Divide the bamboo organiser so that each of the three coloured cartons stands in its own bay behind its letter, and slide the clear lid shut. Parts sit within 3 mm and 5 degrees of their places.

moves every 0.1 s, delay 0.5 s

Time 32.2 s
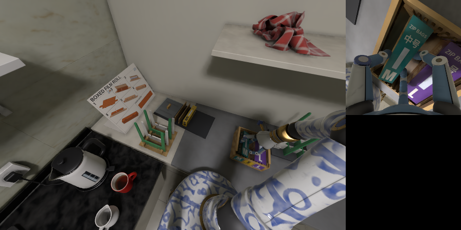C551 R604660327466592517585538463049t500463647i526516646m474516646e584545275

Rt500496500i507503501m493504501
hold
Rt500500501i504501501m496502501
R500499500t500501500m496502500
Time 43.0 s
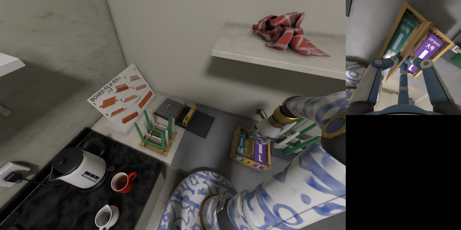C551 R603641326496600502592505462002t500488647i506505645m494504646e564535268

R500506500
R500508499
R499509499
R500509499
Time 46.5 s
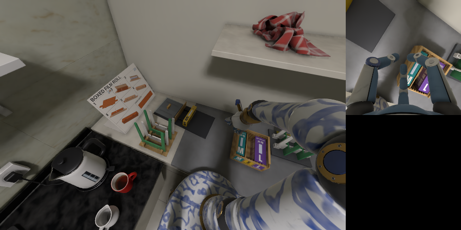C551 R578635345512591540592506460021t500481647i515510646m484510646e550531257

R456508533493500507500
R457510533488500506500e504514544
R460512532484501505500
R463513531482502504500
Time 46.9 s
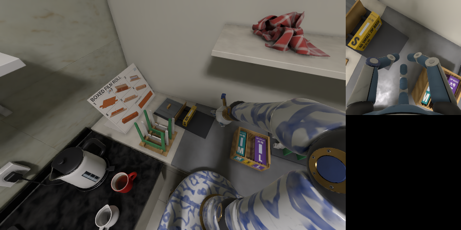C551 R560633358508583555591517461021t500481647i516510646m484510646e548531260

R461515530482501503500
R461516530482501501500
R463517530482502500500
R465517529483502499500
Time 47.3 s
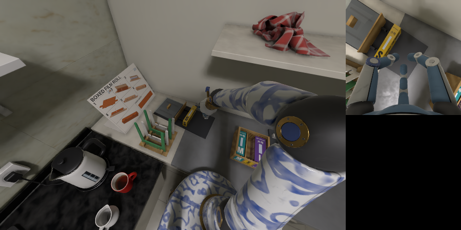C551 R541637371500588547589522459022t500481647i516510646m484510646e548535275

R473513523487501499500
R482508515492501499500
R491503507
R497501502499500500500
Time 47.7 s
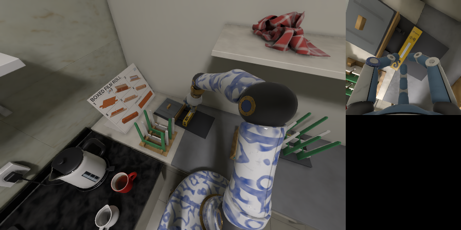C551 R524643383497598521587513452022t500481647i516510646m484510646e545548298

hold
hold
R501508501
R501517501
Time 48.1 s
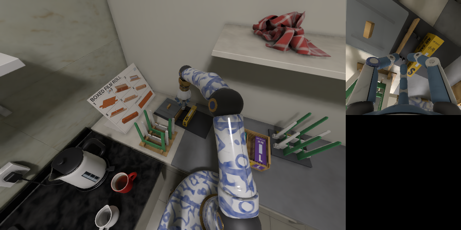C551 R513649392499600501586501449022t500481647i516510646m484510646e537567315

R501521500
R501518500
R501515500
R500513500
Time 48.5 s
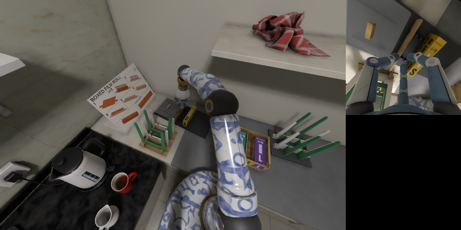C551 R512649392499600499586500449022t500481647i516510646m484510646e536569317

hold
R500502500
hold
Rt500505500i496498500m503498500
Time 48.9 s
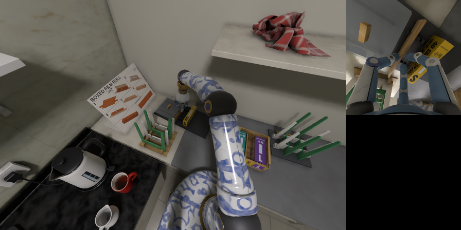C551 R512657392499600500586500449022t500481647i516510646m484510646e536571318

hold
Rt500505500i496498500m503498500
Rt500505500i496497500m503497500
Rt500505500i496497500m503498500
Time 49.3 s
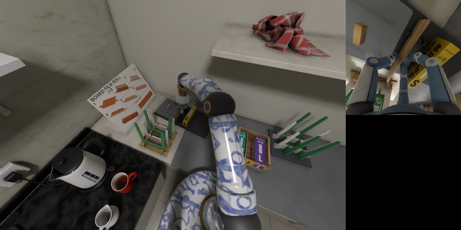C551 R512660393499600500586500449022t500481647i516510646m484510646e536572319

Rt500505500i496497500m503498500
Rt500500499i501500500m504498500
Rt500499499m504497500
Rm504497500
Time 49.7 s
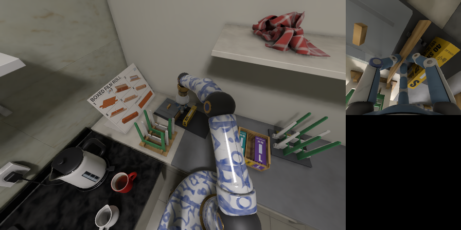C551 R512660393499600500586500449013t500487647i512508646m487508646e536573319

Rm505496500
Rm505496500
Rt500504498i496497498m504497497
Rt500508496i491495495m506495494
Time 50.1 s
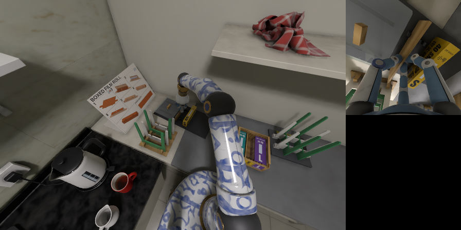C551 R512660393499600500586500449009t500488647i511507647m490507647e536572319

Rt500511495i488493494m509493493
Ri492495495m507493494
Ri494495497
Rt500508496
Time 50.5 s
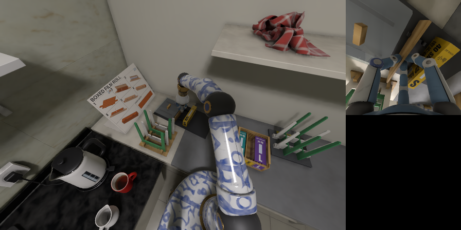C551 R512660393499600500586500449008t500486647i512507647m494505648e536573319

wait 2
R500488499
R500475499t500509496i495494496m506492495
R500464500
R502461499
R510467492500499500500i493496495m508494494e510482488
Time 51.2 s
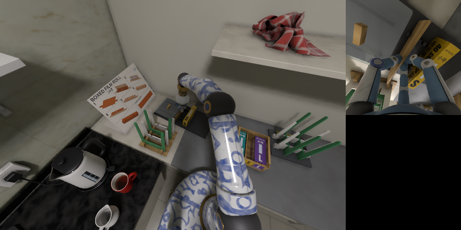C551 R512660393499600500586500449002t500488646i507505645m495505646e536573319

R521478484
R533489475500499500500
R540497470500499501500
R543501466500498501500
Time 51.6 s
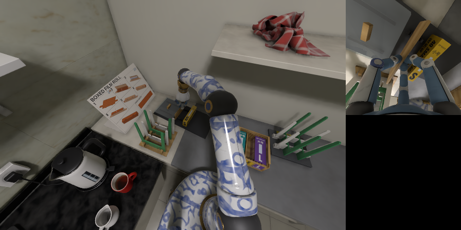C551 R512652392499600500586501449002t500488647i507505645m495504646e536569317

R543501466
R542501466499499500500
R543502467499499500500
R543502467
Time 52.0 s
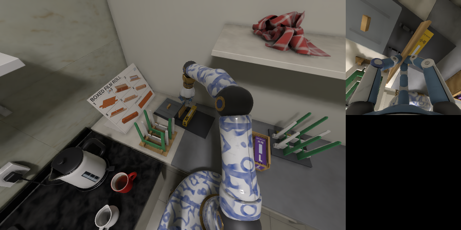C551 R520641386499600501587501450002t500488646i507505644m495505645e542559310

R543500467499499500500
R543499467e515487475
R543498468500499500500
R544495468500499500500
